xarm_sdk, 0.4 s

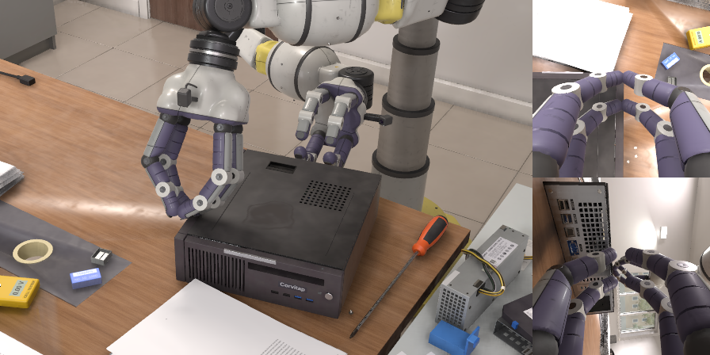R 766 186 110, 94 32 11, -11 -4 99, 14, tips 30 -20 234, 29 20 234, -29 20 234, -29 -19 235. L 1098 147 128, 47 16 -87, 32 -95 0, 0, tips 30 13 231, 29 -7 231, -29 -9 230, -29 11 232. Camera 1924 924 930, -67 -50 -55, -61 79 2
right.set_servo_cartesian([766.3, 185.9, 110.5, 83.4, 0.0, 108.8])
right.set_gripper_position(57)
right.move_thumb(29.6, -19.5, 234.4)
right.move_index(29.5, 19.6, 234.2)
right.move_middle(-29.5, 19.6, 234.1)
right.move_ring(-29.5, -19.4, 234.7)
left.set_servo_cartesian([1098.0, 146.5, 127.9, -179.9, -30.0, 18.7])
left.set_gripper_position(0)
left.move_thumb(29.6, 12.6, 231.1)
left.move_index(29.5, -7.5, 231.2)
left.move_middle(-29.5, -9.2, 230.0)
left.move_ring(-29.5, 10.5, 231.5)

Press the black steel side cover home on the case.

right.set_servo_cartesian([766.5, 186.1, 110.2, 83.4, 0.0, 108.7])
right.set_gripper_position(59)
right.move_thumb(29.6, -19.5, 234.5)
right.move_index(29.5, 20.1, 234.4)
right.move_middle(-29.5, 20.0, 234.3)
right.move_ring(-29.5, -19.8, 234.8)
left.set_servo_cartesian([1098.2, 146.8, 127.3, -179.9, -30.0, 18.6])
left.set_gripper_position(10)
left.move_thumb(29.6, 16.1, 232.9)
left.move_index(29.5, -10.8, 233.4)
left.move_middle(-29.5, -13.4, 232.6)
left.move_ring(-29.5, 12.9, 232.6)
